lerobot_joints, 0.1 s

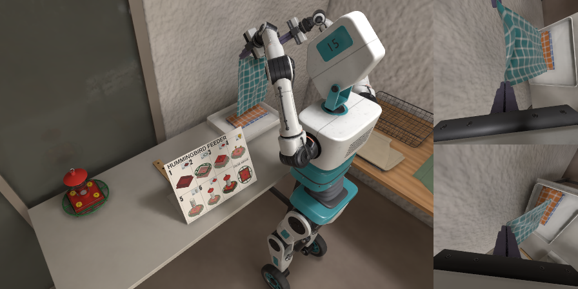R joints 106 54 -66 83 -81 77 -67, 609 -250 465, 62 45 -64, -72 1 -69, 2. L joints 152 -3 -136 69 -43 51 -43, 611 -20 478, 68 -15 -72, -72 1 -69, 2. Torso joints 400. Base. Camera -314 923 1120, 56 -46 -69, -64 -77 0
{"right_j1.pos": 106.1, "right_j2.pos": 53.7, "right_j3.pos": -66.4, "right_j4.pos": 82.7, "right_j5.pos": -81.3, "right_j6.pos": 76.9, "right_j7.pos": -66.6, "right_grip.pos": 2, "left_j1.pos": 152.4, "left_j2.pos": -2.8, "left_j3.pos": -136.4, "left_j4.pos": 68.9, "left_j5.pos": -42.6, "left_j6.pos": 51.4, "left_j7.pos": -43.1, "left_grip.pos": 1, "t1.pos": 400.3, "forward.pos": 0.0, "left.pos": 0.0, "turn_left.pos": 0.0}

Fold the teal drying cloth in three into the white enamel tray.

{"right_j1.pos": 106.1, "right_j2.pos": 53.7, "right_j3.pos": -66.4, "right_j4.pos": 82.7, "right_j5.pos": -81.3, "right_j6.pos": 76.9, "right_j7.pos": -66.7, "right_grip.pos": 0, "left_j1.pos": 152.4, "left_j2.pos": -2.8, "left_j3.pos": -136.3, "left_j4.pos": 69.0, "left_j5.pos": -42.6, "left_j6.pos": 51.3, "left_j7.pos": -43.1, "left_grip.pos": 0, "t1.pos": 400.3, "forward.pos": 0.0, "left.pos": 0.0, "turn_left.pos": 0.0}
